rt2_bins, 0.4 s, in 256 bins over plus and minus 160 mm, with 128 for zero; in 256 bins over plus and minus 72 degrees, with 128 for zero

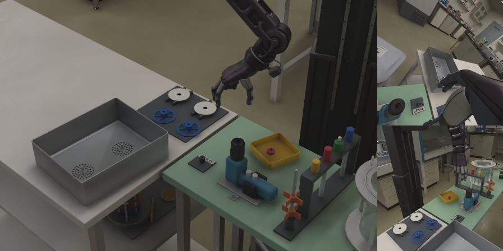R 416 -255 235, 0 0 -100, 31 -95 0, 65, tips 12 1 104, 20 78 105, 5 78 105, -8 34 55, -18 33 50. Base. Camera 1679 63 1164, -75 -26 -61, -32 95 -1

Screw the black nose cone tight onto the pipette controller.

1 128 128 128 128 128 128 50 128 128 128 128 128 128 128 128 128 128 128 128 128 128 128 128 128 128
